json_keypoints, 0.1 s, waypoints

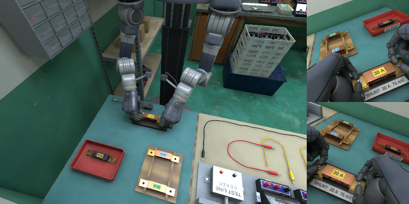R 460 -58 35, 0 38 -93, 100 0 0, 0, tips 15 36 105, 19 57 109, 7 44 64, -10 42 57, -22 41 52. L 462 39 35, 0 -37 -93, -100 1 0, 0, tips 18 -36 106, 18 -57 108, 7 -44 68, -10 -41 60, -22 -40 55. Base. Camera 847 106 633, -62 -17 -77, -25 97 0
{"right": {"points": [459.8, -103.4, 146.1, 450.0, -57.9, 35.0, 470.0, -58.0, 35.0], "thumb": [14.6, 35.9, 105.4], "index": [18.6, 57.1, 108.7], "middle": [6.6, 43.9, 63.5], "ring": [-9.8, 41.5, 56.5], "little": [-21.8, 41.1, 51.6]}, "left": {"points": [462.1, 83.7, 146.0, 452.0, 39.1, 34.6, 472.0, 38.9, 34.7], "thumb": [17.5, -35.5, 106.1], "index": [18.5, -56.6, 108.0], "middle": [6.6, -43.5, 67.8], "ring": [-9.8, -41.0, 59.7], "little": [-21.6, -40.1, 54.5]}, "base": [0.0, 0.0, 0.000]}

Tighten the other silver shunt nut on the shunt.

{"right": {"points": [445.5, -102.4, 144.2, 451.2, -56.4, 33.1, 469.9, -63.4, 32.9], "thumb": [20.6, 50.9, 97.4], "index": [22.1, 40.7, 97.3], "middle": [6.6, 44.9, 62.6], "ring": [-9.8, 43.5, 55.5], "little": [-21.4, 41.1, 51.2]}, "left": {"points": [476.2, 79.0, 145.5, 450.9, 40.7, 34.2, 469.9, 33.4, 34.2], "thumb": [18.8, -46.8, 100.1], "index": [20.6, -44.7, 101.1], "middle": [6.6, -44.5, 66.2], "ring": [-9.9, -41.1, 59.1], "little": [-21.5, -41.1, 53.9]}, "base": [-0.3, -0.1, 0.000]}
